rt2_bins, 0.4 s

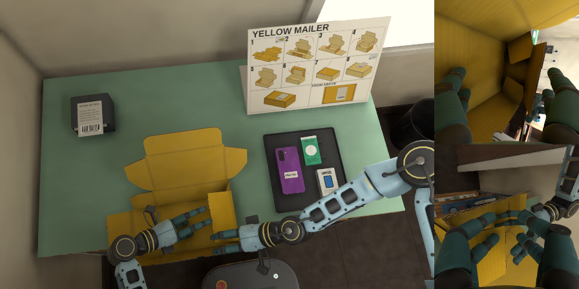R 281 115 127, 1 79 -61, 1 61 79, 29, tips 18 -23 131, 19 23 131, -19 23 131, -19 -19 130. L 354 176 72, 23 -86 -46, 12 -45 89, 112, tips 18 66 131, 19 -65 131, -19 -65 131, -19 66 131. Base. Camera 236 149 1104, 31 -7 -95, -17 -99 1

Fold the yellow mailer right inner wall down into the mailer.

0 128 128 128 128 128 128 187 128 128 128 128 128 128 128 128 128 128 126 128 130 119 124 166 142 121 0 128 128 128 128 127 128 128 128 128 128 128 128 128 128 128
